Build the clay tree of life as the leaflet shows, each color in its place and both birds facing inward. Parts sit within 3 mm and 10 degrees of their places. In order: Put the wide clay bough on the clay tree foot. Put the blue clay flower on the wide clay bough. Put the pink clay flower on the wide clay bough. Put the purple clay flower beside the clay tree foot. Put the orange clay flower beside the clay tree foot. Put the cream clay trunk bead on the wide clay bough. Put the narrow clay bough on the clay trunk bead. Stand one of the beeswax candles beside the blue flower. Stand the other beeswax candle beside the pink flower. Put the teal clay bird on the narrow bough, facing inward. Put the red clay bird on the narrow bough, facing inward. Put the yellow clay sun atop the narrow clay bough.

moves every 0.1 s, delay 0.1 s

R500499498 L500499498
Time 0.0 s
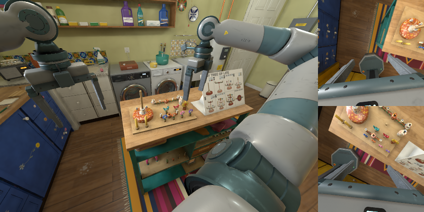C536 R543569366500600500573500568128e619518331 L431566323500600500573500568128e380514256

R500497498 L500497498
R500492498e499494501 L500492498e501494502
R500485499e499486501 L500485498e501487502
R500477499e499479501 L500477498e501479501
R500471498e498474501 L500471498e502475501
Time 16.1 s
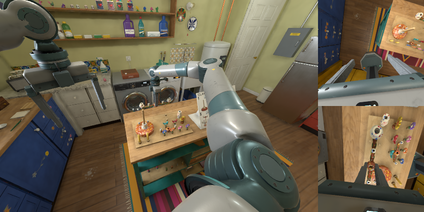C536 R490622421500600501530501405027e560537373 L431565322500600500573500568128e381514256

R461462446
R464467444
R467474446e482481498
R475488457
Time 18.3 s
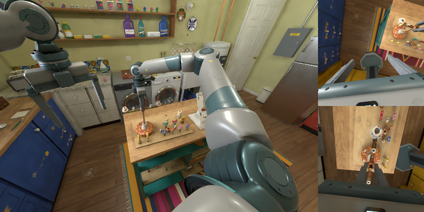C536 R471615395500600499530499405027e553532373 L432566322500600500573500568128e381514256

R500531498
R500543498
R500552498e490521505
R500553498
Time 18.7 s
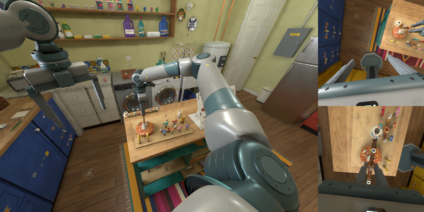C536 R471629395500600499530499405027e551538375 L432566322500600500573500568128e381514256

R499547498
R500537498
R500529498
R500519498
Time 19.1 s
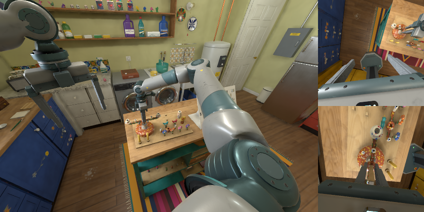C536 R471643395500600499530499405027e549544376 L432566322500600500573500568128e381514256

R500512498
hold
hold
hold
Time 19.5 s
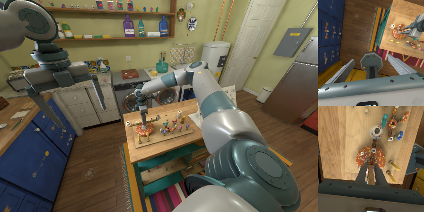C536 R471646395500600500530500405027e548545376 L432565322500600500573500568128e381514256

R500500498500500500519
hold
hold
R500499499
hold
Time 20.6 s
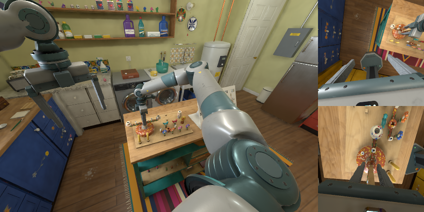C536 R471645395500600499530500405046e549545376 L432566322500600500573500568128e381514256

R514475499
R530471499501500499497
R551474496502500494500
R567480492504500489486e543497492
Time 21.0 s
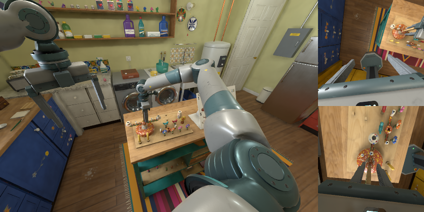C536 R480636395501600501530500405043e558541375 L432566322500600500573500568128e381514256

R575493485505500483500
R575505477506500480493
R563520469506500479500e512514499
R547531465506500481500e500524503
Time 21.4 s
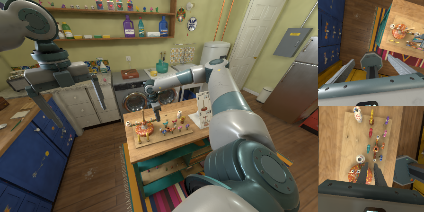C536 R504637388521598507530500405022e569543372 L431566322500600500573500568128e380514256

R528535471504500486500e490527506
R514531481
R505520491
hold
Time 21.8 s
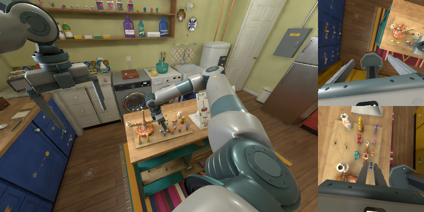C536 R511649381533594510530500405022e567551374 L431567322500600500573500568128e381515256

hold
hold
R500499498
hold
hold
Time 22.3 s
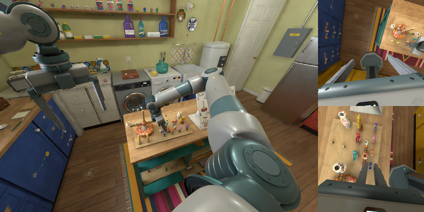C536 R511650381532594510530500405022e567552374 L431567322500600500573500568128e380515256

R500511499
R501522499
R501527499
R500524499
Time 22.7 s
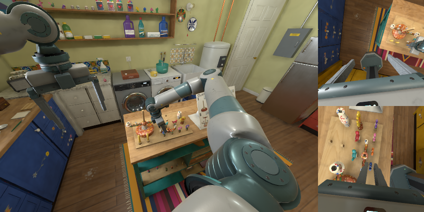C536 R511656381533594510530500405022e566555374 L431567322500600500573500568128e380515256

R500516498
R500509498
hold
hold
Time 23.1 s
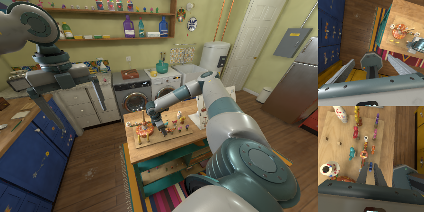C536 R511660381533594510530500405022e565557375 L431567322500600500573500568128e380515256

hold
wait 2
R500499499500500500486
hold
hold
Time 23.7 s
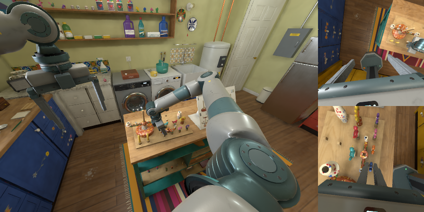C536 R511661381532594510530500405011e565557375 L431567322500600500573500568128e380515256

hold
R500499498500500500496
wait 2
R500496498
R500492498
R500487498
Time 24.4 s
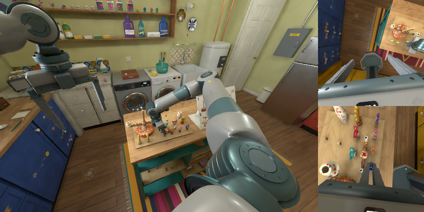C536 R511660381532594510531500405011e565557374 L431567322500600500573500568128e380515256

R499481498
R493472494
R484463490e487482502
R466457488
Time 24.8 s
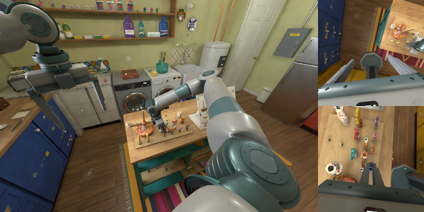C536 R510653380532594510530500405011e565553374 L431567322500600500573500568128e380515256

R450455490
R437457496
R430461505
R428468513
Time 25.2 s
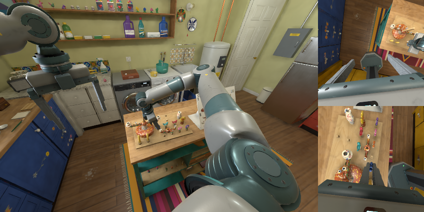C536 R493639378533594510530500405011e548546377 L431567322500600500573500568128e380515256

R427473519e432489498
R430480524e432494495
R434487525e434497492
R450498521
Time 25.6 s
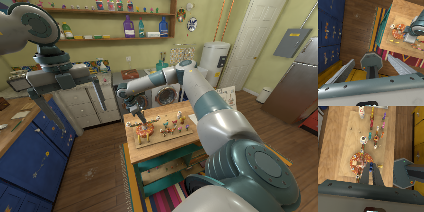C536 R469631385533594509530499405011e526543375 L432567322500600500573500568128e381515256

R467508514
R485510507
R495506503
hold
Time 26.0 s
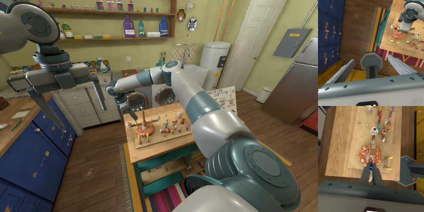C536 R458633390533594510530499405011e518545374 L432567322500600500573500568128e381514256

R500500499
hold
hold
hold
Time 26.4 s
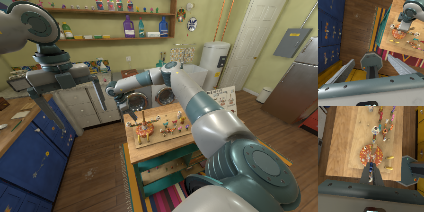C536 R458633391532594510530500405011e517545374 L432567322500600500573500568128e381514256

hold
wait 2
R501500498
R502501498
R502502498
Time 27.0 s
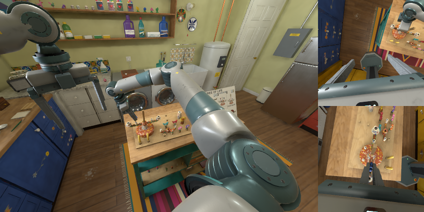C536 R458633391532594510530500405011e518545374 L432567322500600500573500568128e381514256

R501502498
R500504498
R500506498
R500508498
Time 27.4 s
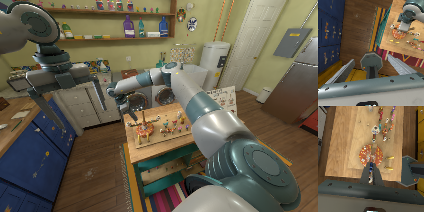C536 R458635390533594510530500405011e518546374 L432567322500600500573500568128e381514256

R500509498
R499508498
R499506498
hold
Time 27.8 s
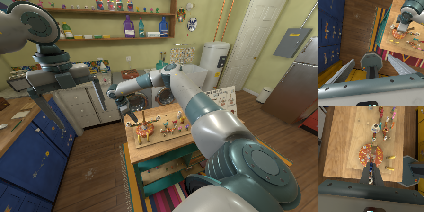C536 R459638390533594510530500405011e517548374 L432567322500600500573500568128e381514256

hold
hold
R500500498500500500512
hold
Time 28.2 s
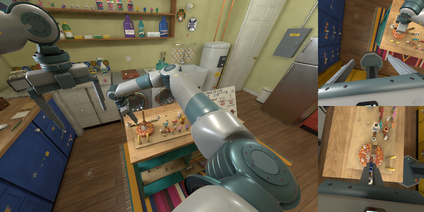C536 R458639390533594510530500405011e517548374 L432567322500600500573500568128e381515256

hold
hold
hold
hold
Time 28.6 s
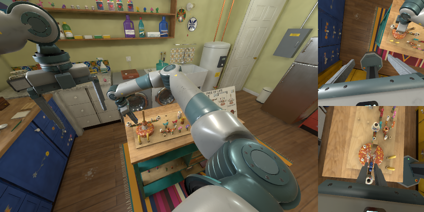C536 R458639390533594510530500405023e517548374 L432567322500600500573500568128e381515256

hold
R500493499
R500487499
R500478499
R501472495
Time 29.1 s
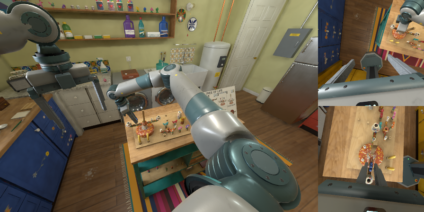C536 R459637390533594510530500405023e518546374 L432567322500600500573500568128e381514256

R506473482500500501500
R515479467500500502500
R528489454499500503500
R541498448499500504500e542495505
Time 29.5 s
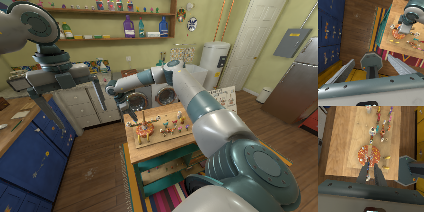C536 R461629384531594510531500405023e525542375 L432567322500600500573500568128e381514256

R555505452498500504500e555499505
R564510461497500505500
R571514474497501505500
R574515487497501505500
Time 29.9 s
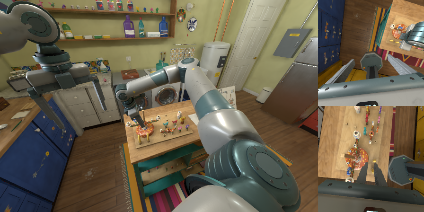C536 R479631370526596509531501405023e546543376 L432567322500600500573500568128e381515256

R575516500497501505500
R574516509497500505500
R573516517498500505500e585518475
R571515523498500505500e583517469
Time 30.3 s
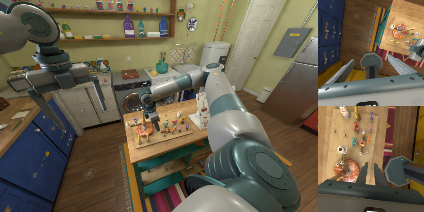C536 R504636370519598506531500405023e577549371 L432567322500600500573500568128e380515256

R569515530499500505500
R566516534499500504500
R562517536499500503500
R556518536499500502500
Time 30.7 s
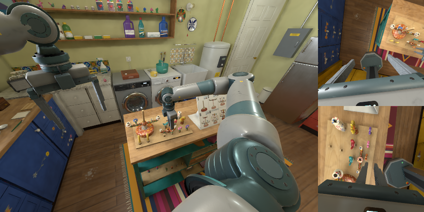C536 R527643381513599504531500405023e601556359 L431567322500600500573500568128e380515256

R542519528500500501500
R527518518
R513512509
hold
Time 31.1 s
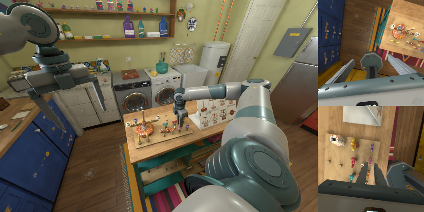C536 R540649390511599503531500405023e607558354 L431567322500600500573500568128e380515256

hold
R500500498
hold
hold
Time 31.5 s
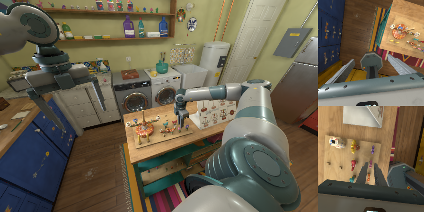C536 R541650391512599504531500405023e608558354 L431567322500600500573500568128e380515256

hold
hold
R499510499
R499521498
R500527498
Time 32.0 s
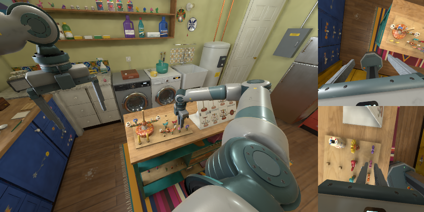C536 R541652391512599504531500405023e606559354 L431567322500600500573500568128e380515256

R500524499
R499516499
hold
R500502498
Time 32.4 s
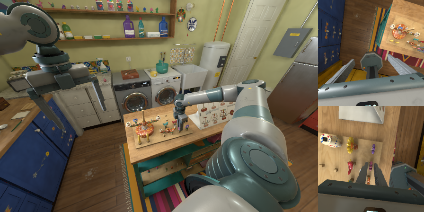C536 R541660390512599504531500405023e605559356 L431567322500600500573500568128e380515256

hold
hold
R500499499500500500497
R500499499500500500497
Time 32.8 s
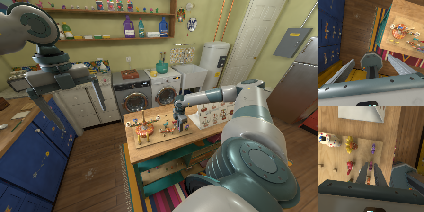C536 R541661390512599504531500405023e605559356 L431567322500600500573500568128e380515256

R500499499500500500486
hold
hold
hold
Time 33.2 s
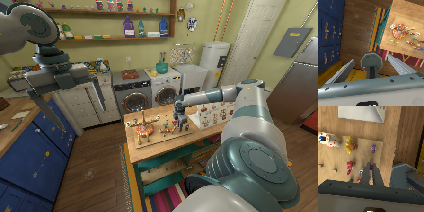C536 R541661391512599504531500405011e605560356 L431567322500600500573500568128e380515256

R500499498500500500496
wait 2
R500496498
R500492498
R500487498
R499482498
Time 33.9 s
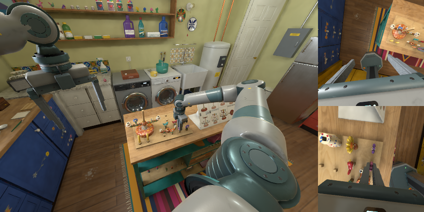C536 R541659390512599503531500405011e605559355 L431567322500600500573500568128e380515256

R495474494
R488466491
R474459489
R461457489e477485517 Le501501501
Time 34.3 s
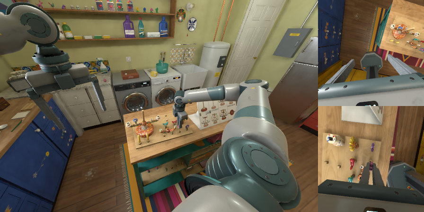C536 R537649389511599504531500405011e605558355 L431567322500600500573500568128e380515256

R448458493
R442462499
R437467505
R436472510
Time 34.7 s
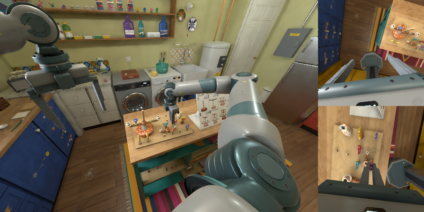C536 R519636388512599503531500405011e591551364 L431567322500600500573500568128e380515256

R434477515e437479526
R435482519
R437488522501500501500
R443495522
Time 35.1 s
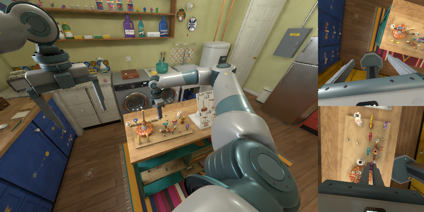C536 R497629394512599503530499405011e570545372 L431566322500600500573500568128e380514256

R458504516
R475510511
R489510504
hold
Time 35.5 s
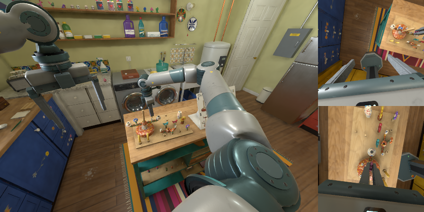C536 R486632399512599503531500405011e559545375 L432567322500600500573500568128e381514256

hold
hold
hold
hold
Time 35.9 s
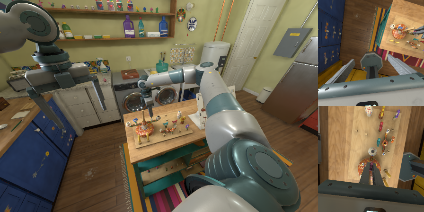C536 R486632399511599504531500405011e558546375 L432566322500600500573500568128e381514256

hold
R501499499
hold
hold
hold
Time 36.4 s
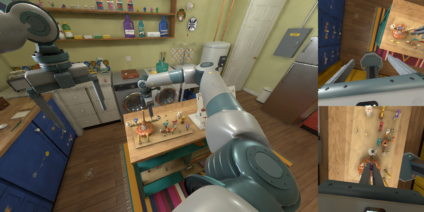C536 R486632400511599504531500405011e558546375 L432566322500600500573500568128e381514256

R500502498
R501505497
R501507497
R501507498
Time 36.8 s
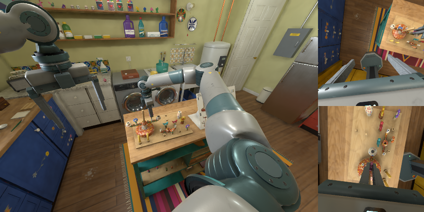C536 R486634399512599504531500405011e558546375 L432566322500600500573500568128e381514256

R500508498
R500508498
R500508498
R500506498
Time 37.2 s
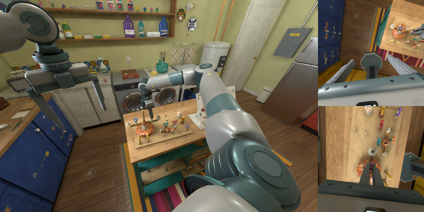C536 R486637399511599504531500405011e558548375 L432566322500600500573500568128e381514256

R500504499500501500500
hold
hold
R500499498
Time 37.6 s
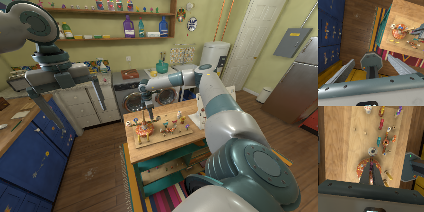C536 R486639399512599504530500404011e558548376 L431566322500600500573500568128e381514256

hold
hold
R500499498500500500512
hold
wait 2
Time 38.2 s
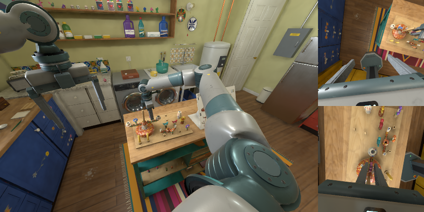C536 R486639399512599503530500404023e558548375 L431566322500600500573500568128e381514256

hold
hold
R500494499
R500488499
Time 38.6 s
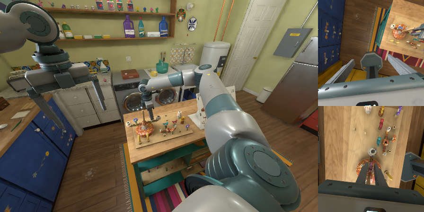C536 R486639399512599503530500405023e558548375 L432566322500600500573500568128e381514256

R500478499
R503472499e504487498
R514473505500500501500
R529480511500500502500
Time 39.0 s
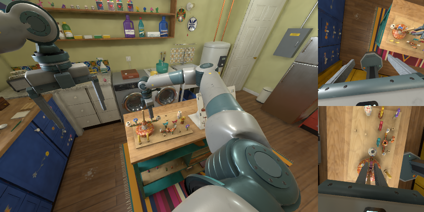C536 R487632399511599504530500405023e560545375 L432567322500600500573500568128e381514256

R548494514499500503500
R562506511499499503500
R571514505499499503500
R574517499499499504504
